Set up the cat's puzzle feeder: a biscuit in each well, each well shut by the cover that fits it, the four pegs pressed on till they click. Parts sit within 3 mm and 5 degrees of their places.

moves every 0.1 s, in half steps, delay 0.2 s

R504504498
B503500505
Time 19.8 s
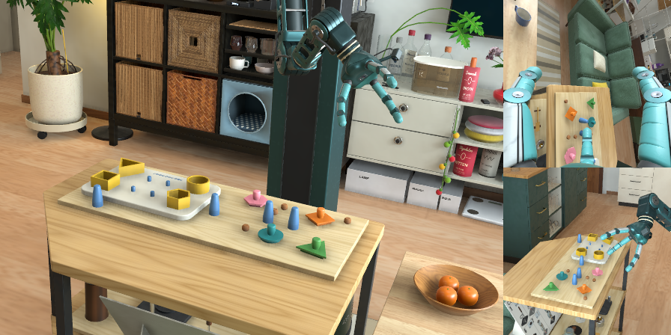C522 R578598592527555421426459446148t500416653i573542653m427542653e542594679

B512500517
B525501533
R501506490 B537502549
B546502561
R501508488 B552503568
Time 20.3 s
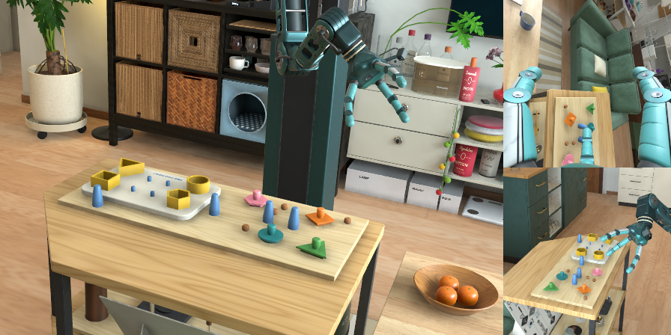C522 R584597589532554422430459442148t500416653i573542653m427542653e541594675

B555504573
R506506497 B553504572
B549503565
B541502553
B532501542
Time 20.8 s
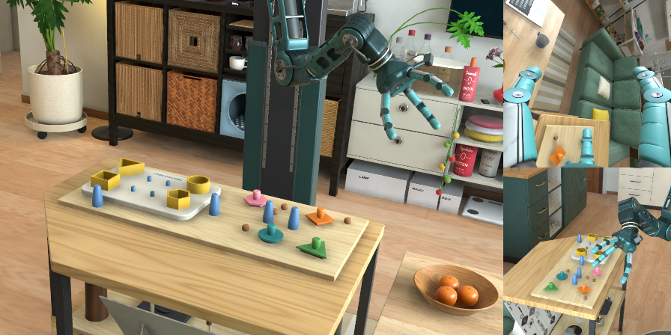C522 R604598578551555433446459426148t500416653i573542653m427542653e542594652

B520501526
R502502500 B508501511
hold
R502502502
hold
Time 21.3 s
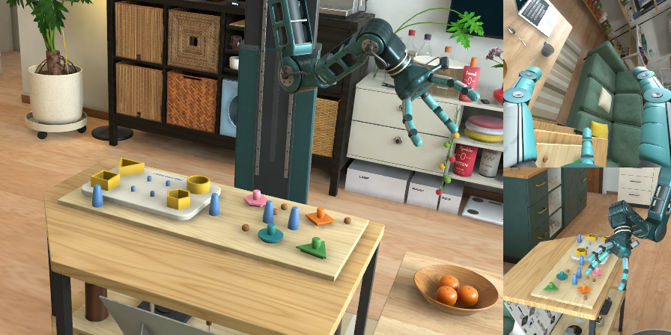C522 R613598574557555439454460421148t500416653i573542653m427542653e544594639

hold
hold
hold
hold
R498506502504502502500t500501500i499500500m501500500 B500500500
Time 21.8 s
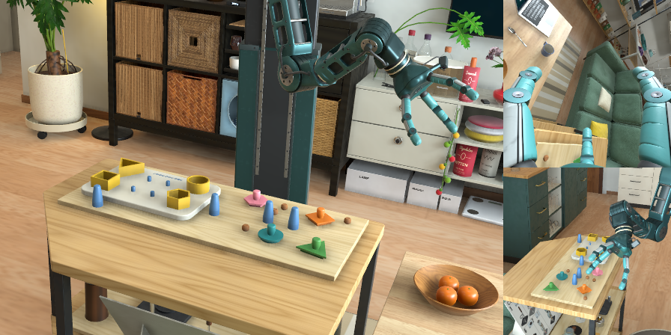C522 R613598574557555439454459421148t500416653i573542653m427542653e544594640

R488512499510504503500t500507500i494497500m506497500
R479520492519506506500t500512500i490494500m510494500
R473526487525510509500t500511500i490494500m510494500
R471526487529512511500t500508500i491495500m509495500
R471526489531516511500t500505500i491495500m509495500
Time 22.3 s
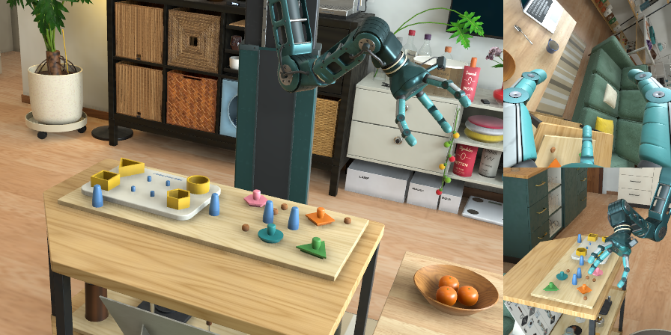C522 R609600574554562443453465419133t500425653i565537653m435537653e543594639

R471526491533518512500t500505500i491495500m509495500
R469526489533520510500t500506500i491495500m509495500
R469526489531522509500t500507500i491495500m509495500
R469528487529524509500t500508500i490494500m510494500
R467530488527526507500t500508500i490494500m510494500
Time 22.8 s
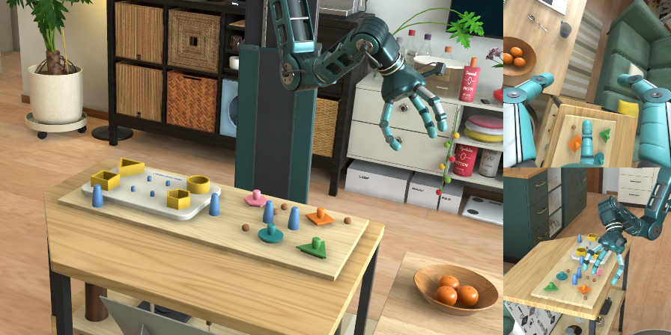C522 R600607573540580455443484420106t500435653i551530653m449530653e544592633

R465530488524530505500t500508500i490494500m510494500
R463532490520532500500t500508500i490494500m510494500
R461534490514534497500t500508500i489494500m511494500
R459536490511536493500t500510500i489494500m511494500
R459536490507536491500t500512500i489494500m511494500
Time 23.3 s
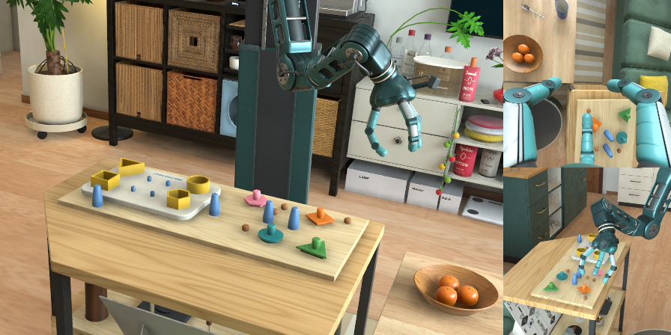C522 R589614571527590466424498435074t500448653i537521653m463521653e542592631

R457536491505536488500t500512500i489493500m511493500
R455536491505536488500t500513499i495497499m505497499
R455538489507536489500t500513499i494497499m506497499
R455542489509536491500t500513500
R455544489513534495500t500502499i495497498m505497498
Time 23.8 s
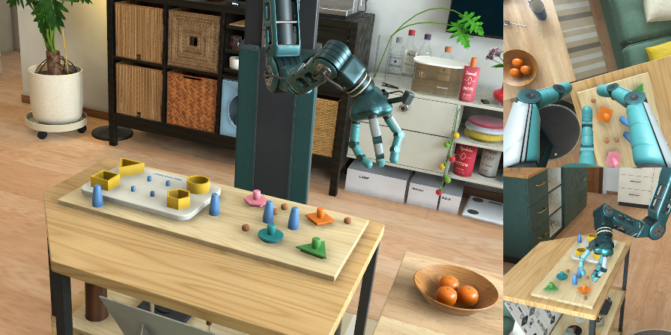C522 R577622569524590463408509462041t500466653i523513653m477513653e534596640

R457546489514532499500t500511495i482489491m518489491
R463544490512528501500t500503500i500500501m500500501
R471544493512522503500t500510498i492496497m508496497
R483536494508514503500t500495503i509505505m491505505
R493528493506508503500t500499501i502501501m498501501
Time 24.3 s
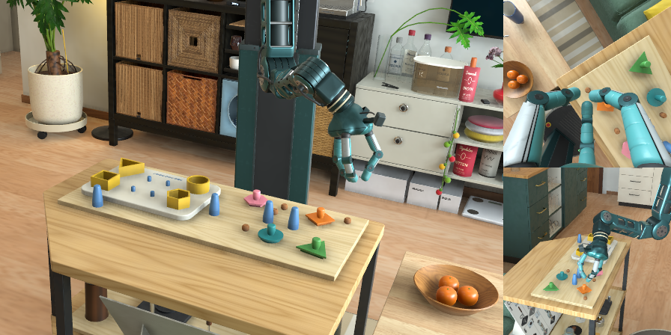C522 R565633568517593467402515491017t500479651i513507649m487507649e530597646

Rt500497502i507504503m493504503
R502508496
R502504498500502500500
hold
hold
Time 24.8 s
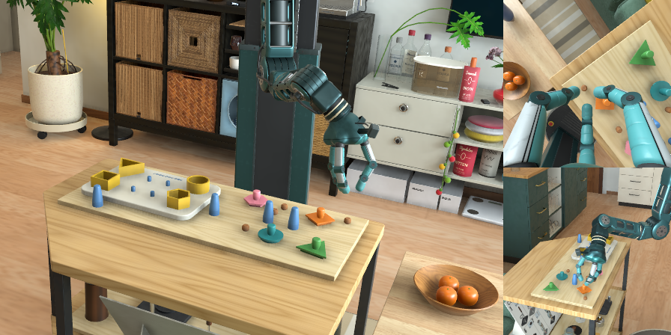C522 R563637567514594470401514496027t500478652i518511652m482511652e530597646

hold
hold
R504506496
R506508497
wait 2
R502504496
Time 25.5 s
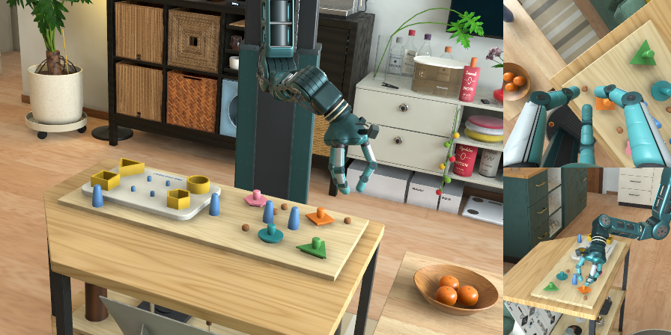C522 R564637567514594470401514497028t500478652i519511652m481511652e530597646

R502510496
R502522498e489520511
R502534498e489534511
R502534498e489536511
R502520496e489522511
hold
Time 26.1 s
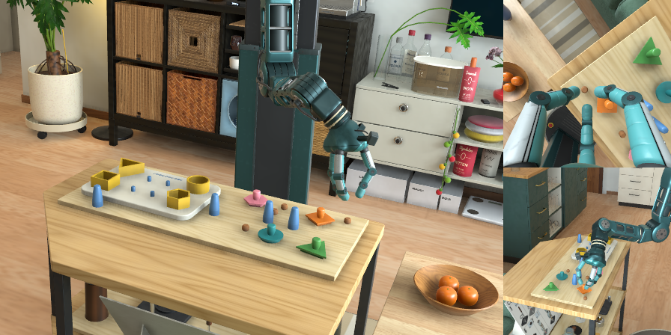C522 R564642567514594470401514497028t500478652i519511652m481511652e530601646

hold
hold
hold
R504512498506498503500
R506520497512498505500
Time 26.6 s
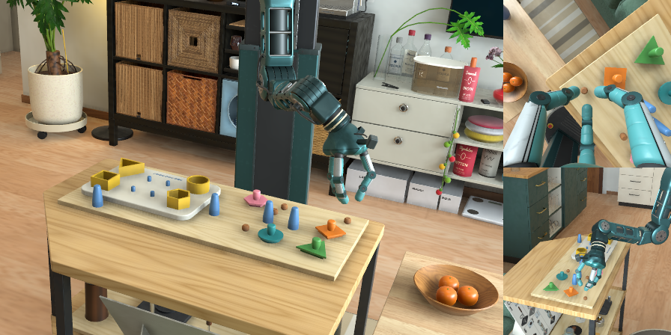C522 R564643567514594470401514497028t500478652i519511652m481511652e530603646

R511526495517496510500
R513530495521494512500
R511530495523494512500
R507528495523494512500
R505526494521494510500
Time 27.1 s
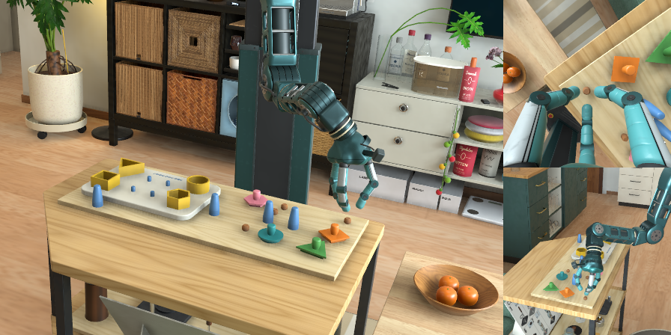C522 R565648567508598482400508495028t500478652i519511652m481511652e532602640

R502524496519496510500
R502526496515496508500
R504528496510498505500
R504524496
R502520498
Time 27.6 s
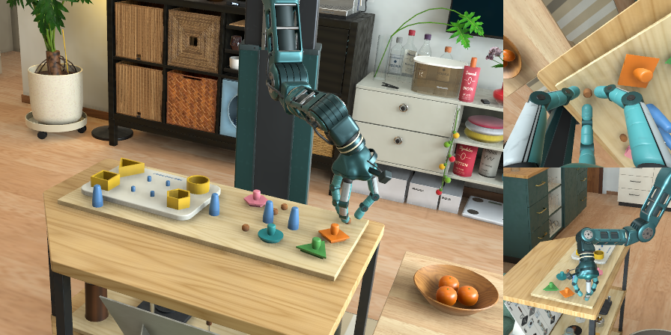C522 R565654567500600499400500491028t500478652i519511652m481511652e536598629

R502514498
R502510498
hold
hold
R502508498t500505500i496498500m504498500
hold
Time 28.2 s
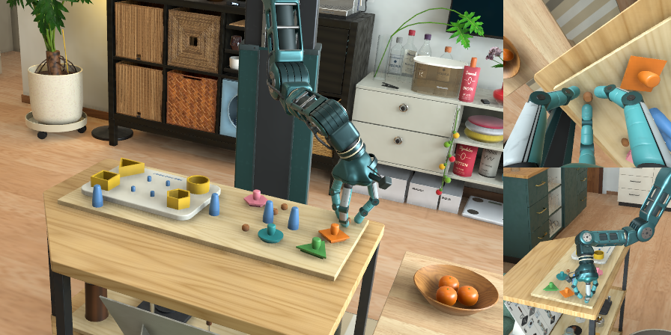C522 R565656567500600499400500491028t500478652i519511652m481511652e536597628

Rt500505500i496497500
Rt500505500i496497500m505497500
R502508496t500505500i496497500
Rt500505500i495497500m505497500
Rt500505500i495497500m506497500
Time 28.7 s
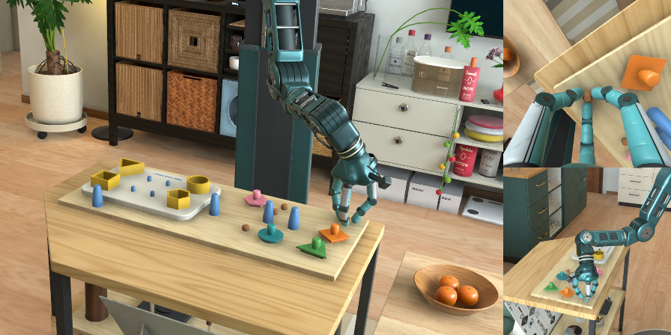C522 R565656567500600500400500491018t500485653i514508653m483510653e536597628

Rt500501500i499500500m506496499
Rt500503498i496498497m506497497
Rt500507496i491495494m511494494
Rt500511494i486492491m515491491
Ri486492492m515491492
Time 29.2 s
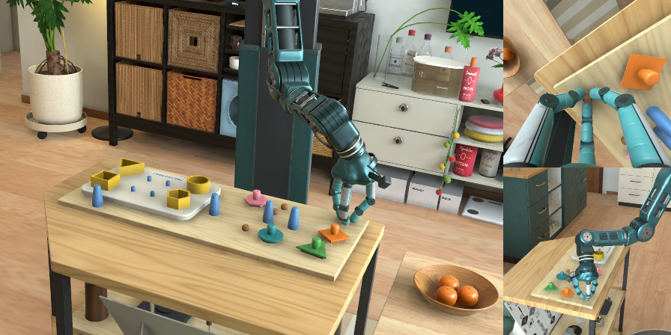C522 R565656567500600500400500491012t500488653i512507653m485509653e536597628

hold
R502504496t500510495
R502492496498500500500
R500474498494502497500
R494454501487506493500
R481442504479510490500
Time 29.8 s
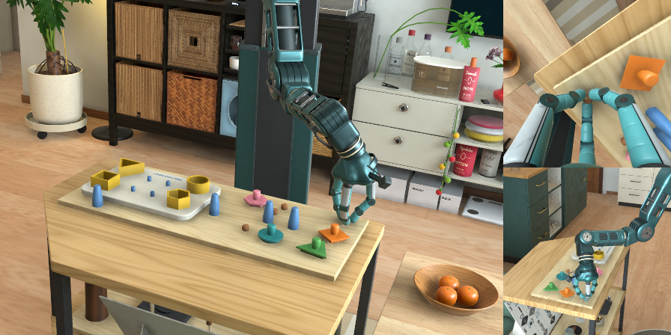C522 R565655566500600499400500491010t500489652i511506652m486508653e536597628

R465446504473512487500
R449456505469514487500
R435472503469516487500
R425486504471518491500
R411498503478522496500
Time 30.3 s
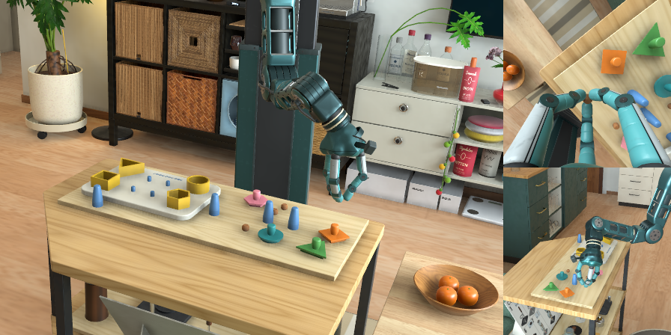C522 R558641567509597479400509499010t500489652i511506652m486508653e530602641

R399502501488526499500
R393504501496530502500
R391504501500530502500
R391506501502532502500
R391504501502532504500
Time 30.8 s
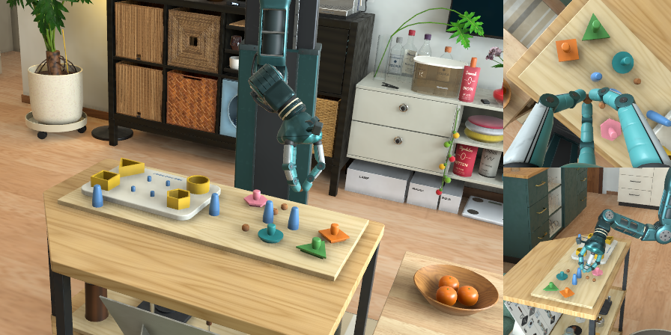C522 R534639568507592461403515517010t500489652i511506652m486508653e526604656

R391504501502532504500
R392502499502532504500
R394504499508530503500
R398502497514528501500
R408502494524524497500
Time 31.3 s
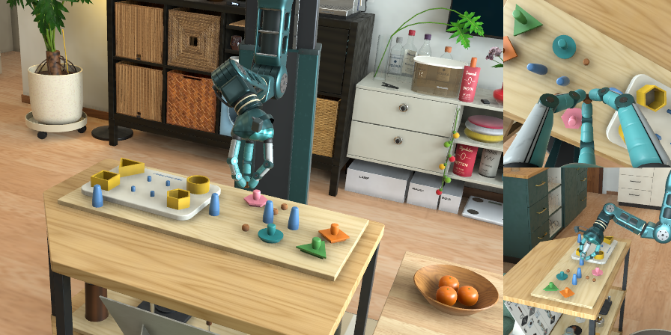C522 R504639569495592462411513543010t500489652i511506652m486508653e524604656

R418502493531518493500
R426506494533514491500
R432510495531514491500
R444518496527512493500
R456526497521508492500
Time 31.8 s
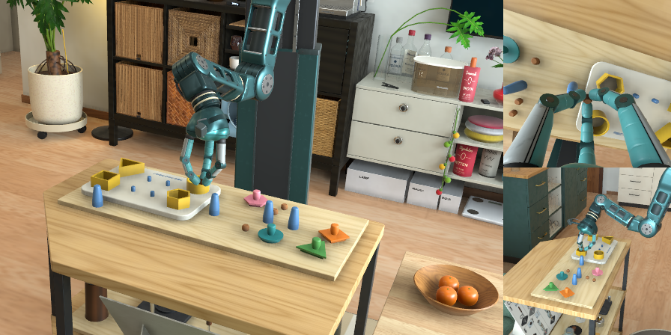C522 R480639569494598483421506561010t500489652i511506652m486508653e513601641

R474528497515506496500
R488524499508504497500
R500514498
hold
hold
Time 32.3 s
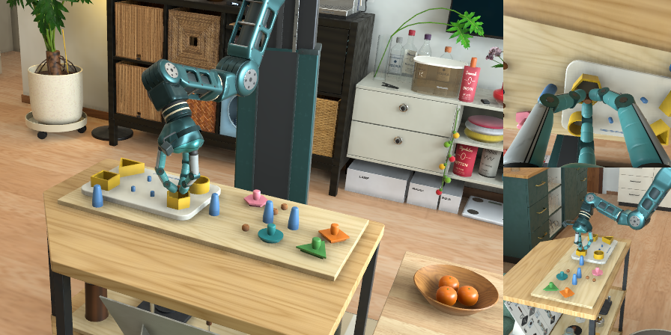C522 R469645569500600500426500568010t500489652i511506652m486508653e504596632

R504502500
hold
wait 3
R504500500i487491493
Ri488491493
Ri488491493
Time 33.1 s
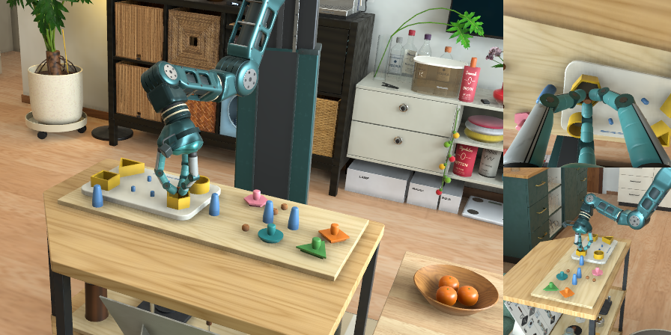C522 R469646569500600500426500568010t500489652i511506652m486508653e504596632

Ri487491492
Rt500505497i494495496m507496496
Rt500500501i499500500m501500500
Rt500499500i501500500m499500500
Rt500499500i501501500m499501500
Rt500498499i502501499m498501499
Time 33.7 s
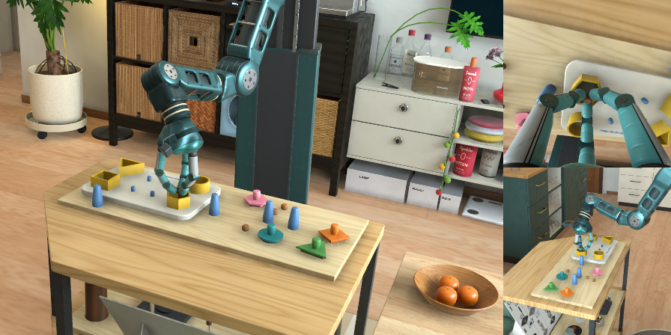C522 R469645570500600500426500568013t500487653i512507653m485509653e504596632

Rt500497499i502501499
Rt500491500i508504500m493504500
Rt500487500i511506500m490506500
Rm493504500
Rt500494500m497502500
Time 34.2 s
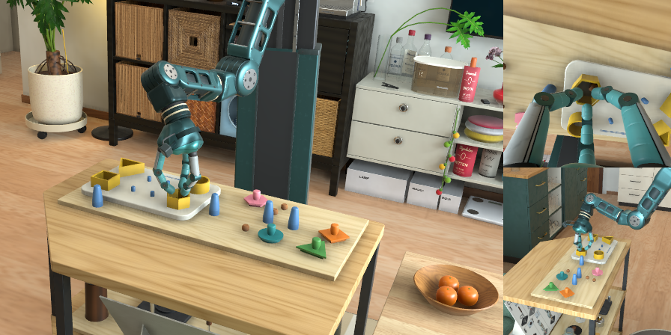C522 R469645570500600500426500568024t500481652i517510652m480512653e504596632

hold
hold
Rt500499500
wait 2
R504488498498502502500t500504500i497498500m504497500
R508474499494502503500
R523468492485504506500t500504500i497498500m505497500
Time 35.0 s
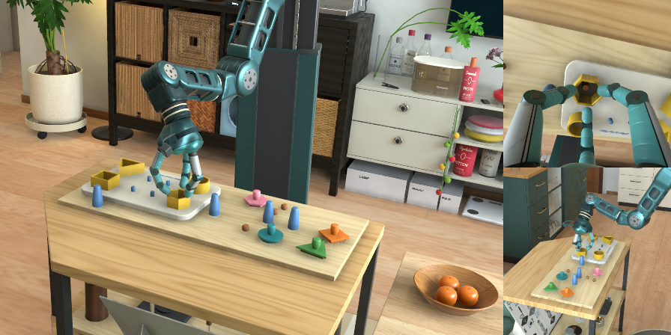C522 R469645570500600500426500568040t500472652i524514652m475514653e504596632

R540468486479508510500t500502499i497498499m504498498
R552478481473510511500t500511496i486492494m514492493
R558490480469510509500t500501500i499499500m502499500
R561498478465512504500t500507498i492495497m509495497
R565502475468514501500t500496502i506503503m494504503
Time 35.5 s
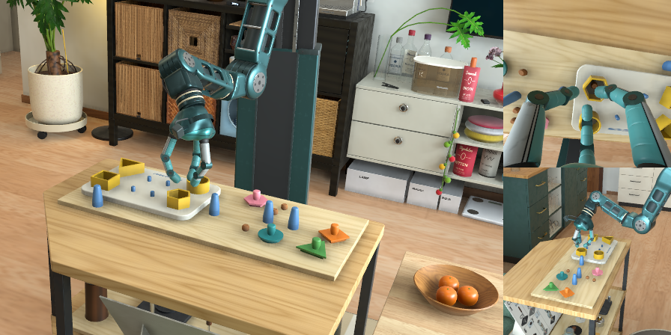C522 R475638567493599485430506571024t500479651i517510651m483510650e511600639

R572504469480516496500t500497502
R576504464493516489500m493504503
R574504462510516485500
R566508463524514484500
R558516466530512487500
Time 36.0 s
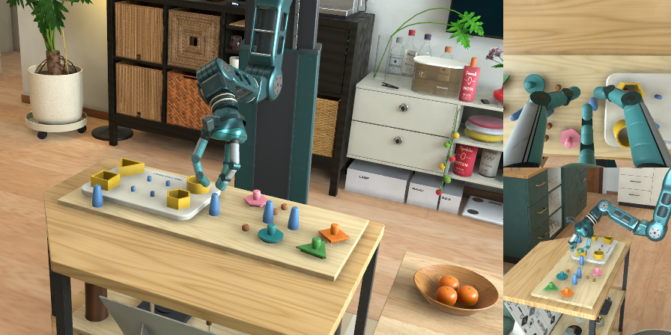C522 R492637559491593465440522577026t500478652i518511652m482511652e521603649

R552526469531512489500
R541534478527510493500
R528538485521508496500
R515536494514504497500
R508528497508502499500
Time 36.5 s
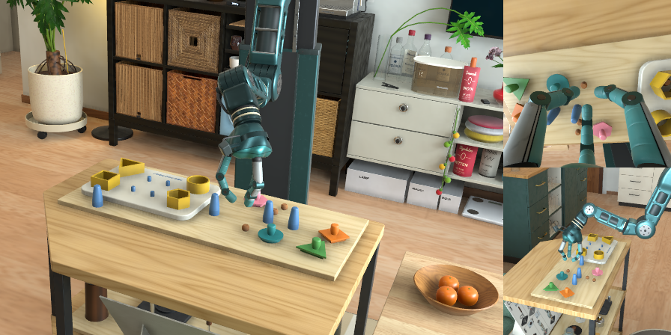C522 R506642551498599489451509587028t500478653i519511652m481511652e520600635

R504516498
hold
hold
hold
R502514498502500500500
R502526498504500500500
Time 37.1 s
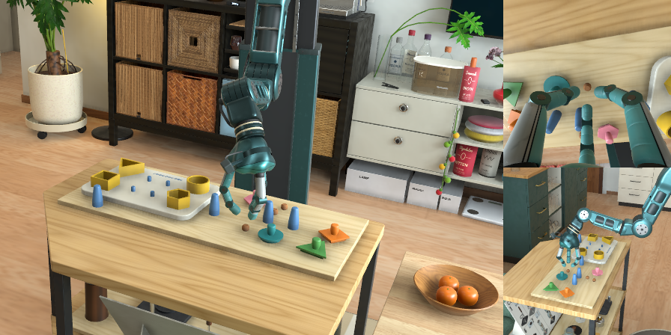C522 R508647551500600495453504588028t500478653i519511652m481511652e520599632

R502538498506500501500
R502540496508500501500
R502534496
R502524498
hold
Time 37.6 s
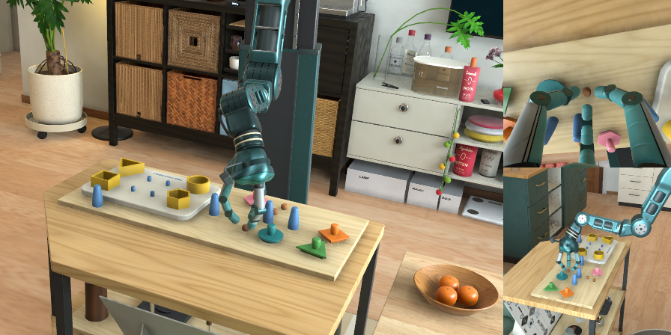C522 R508653551499600499453500588028t500478653i519511652m481511652e520598630

R502506500
hold
hold
Rt500505500i497498500m504498500
hold
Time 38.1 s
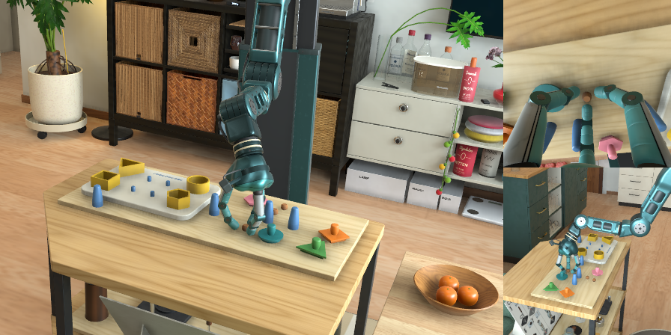C522 R508656550500600500453500588028t500478653i519511652m481511652e520598630

Rt500506500i496498500
Rt500506500i496498501m504497500
Rt500506499i496498500m504498500
Rt500506499i496498500m504498500
Rt500506500i495497500m505497500
